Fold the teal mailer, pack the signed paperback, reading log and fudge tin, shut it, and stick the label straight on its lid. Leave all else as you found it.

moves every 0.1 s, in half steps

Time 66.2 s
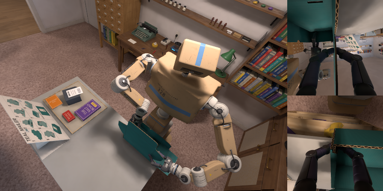C553 R517756362487599491580504440003t500490644i500510642e486654383 L545731303421535551444495417000t500506644i500493645e651689290

hold
R500496504t500518490i500479489
Rt500515492i500483492
R498496502t500509496i500489496
R498496502t500502499i500498499
Rt500498500i500501500
R500494504i500501500
hold
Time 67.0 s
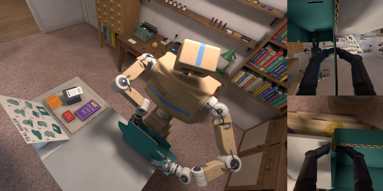C553 R517755362487599491580504440008t500487645i500512643e486654383 L545731303421535551444495417000t500506644i500493645e651689290

hold
Rt500497500i500502499
hold
R500496502t500498500
Rt500497500i500501500
Rt500496501i500503503
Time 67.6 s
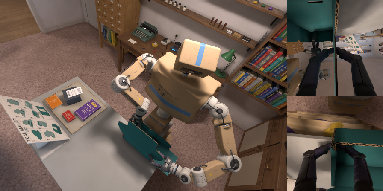C553 R517755362487599491580505440014t500484645i500514643e486653383 L545731303421535551444495417000t500506644i500493645e651689290

Rt500495501i500504503
Ri500505503
hold
hold
R496452498
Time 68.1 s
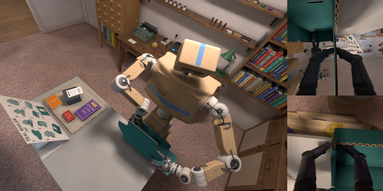C553 R517754362487599491580505440024t500479646i500520646e486653383 L545731303421535551444495417000t500506644i500493645e651689290

R494408494500498500500i500499500
R494408494498488500500t500503499i500495498
R492428494494472498500t500503500i500497500
R492458496490452498500t500506498i500491497e470464534
R494482498486436498500t500502501i500498501
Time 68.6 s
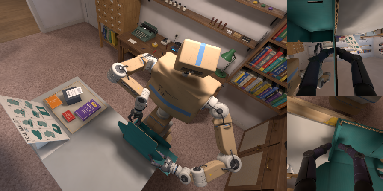C553 R515736359492598482593501464013t500484644i500514645e481638389 L545731303421535551444495417000t500506644i500493645e651689290

R496492500486430498500t500499501i500500501
R494494500486428498500t500506498i500492497
R492496500484428498500t500503501i500497501
R492496500482426496500t500503501
R494496498484428496500t500501501i500500502e453522567
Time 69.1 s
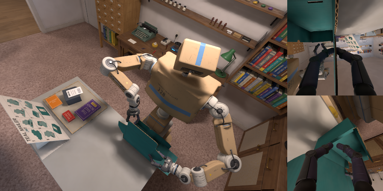C553 R514735358512594469595497530008t500487646i500511646e467642404 L545731303421535551444495417000t500506644i500493645e651689290

R494498496484430498500t500504500i500496500
R496510496486444498500t500505500i500495500
R498522498490462498500i500496500
R500526500496482500500t500504500i500496500
R500526500t500503499i500494498
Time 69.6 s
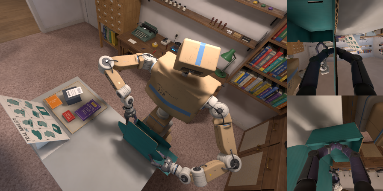C553 R513737356525591467578501562000t500495644i500508647e461648413 L545731303421535551444495417000t500506644i500493645e651689290

R504526504502498500500t500510496i500481491
Rt500517491i500469480
Rt500521488i500462473
R506518508i500463474 L502508502502498496500t500482490i500527484
R506502510t500512494i500473483 L504506502504498494500t500494497i500510496
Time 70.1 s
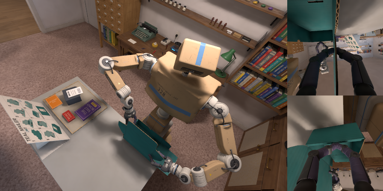C553 R513738356525591467578501563000t500497642i500506646e461649413 L545731303421535551445497417000t500506644i500493645e650689290

R506484510t500501500i500489494e504482496 L506504504504498494500t500501500i500499500
R508470502504506496500t500493503i500503500 L508500504504496494500t500503500i500497500
R510464494504516494500t500492503i500506501 L512496502506494494500t500500499i500499500
R514474490508532488500i500505500 L522492494516492492500t500501500i500498500
R518486486514544480500t500496501i500505500 L534490482526486486500t500506500i500495500
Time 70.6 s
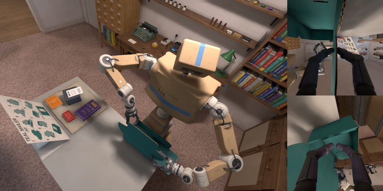C553 R516732354526591468587492549006t500488646i500511646e462645412 L549731301421535550450509414003t500510645i500490646e653689291

R520494482516550478500 L552494465542476477500t500512501i500490501
R520498478516552478500t500498500i500503500 L567496453554470471500t500508501i500493501
R520498478516554478500 L567500453554470471500t500508501i500491501
R518498478514552478500t500498500i500502500e510508480 L550502465546476475500t500506500i500493500
R516498478514552478500 L530504480534482480500t500506500i500493500
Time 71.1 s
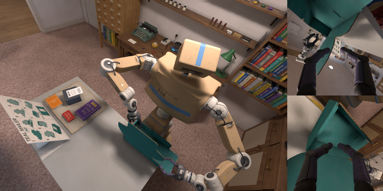C553 R521732348529590469595469500012t500485646i500514646e465647406 L564732290417533545479556420029t500523646i500478647e664686293

R516498478514550478500t500498500i500502500 L514506494520490488500t500505500i500495500
R516498478516552478500i500501500 L506506500514492492500t500505500i500495500
R514500480516552478500t500498500i500502500 L504506502514492492500t500506500i500494500
R512502482514552478500 L504506502514492492500
R510508482514550478500t500498500i500502500 L504506502514492492500t500505500i500494500
